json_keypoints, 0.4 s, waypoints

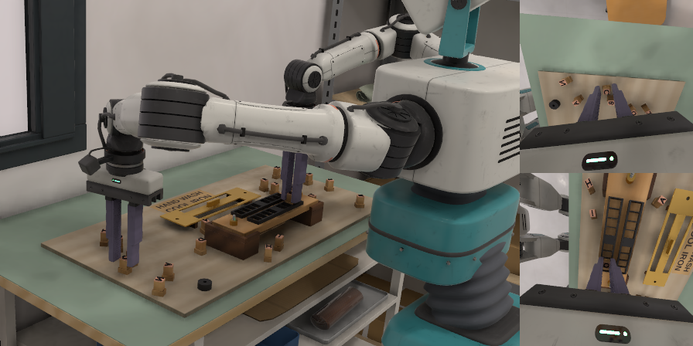R 400 -23 86, 0 0 -100, 100 8 0, 15. L 459 379 43, -1 -1 -100, 96 29 -1, 28. Base. Camera -451 1110 615, 61 -73 -32, -75 -66 8
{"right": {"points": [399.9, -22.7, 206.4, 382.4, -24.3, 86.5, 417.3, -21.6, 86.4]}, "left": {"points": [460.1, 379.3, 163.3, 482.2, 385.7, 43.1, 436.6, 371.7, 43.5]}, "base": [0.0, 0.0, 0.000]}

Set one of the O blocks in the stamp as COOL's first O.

{"right": {"points": [400.0, -22.6, 205.3, 385.6, -24.0, 85.4, 414.1, -21.8, 85.3]}, "left": {"points": [460.9, 379.2, 154.5, 483.0, 385.6, 34.4, 437.4, 371.6, 34.7]}, "base": [0.0, 0.1, 0.000]}
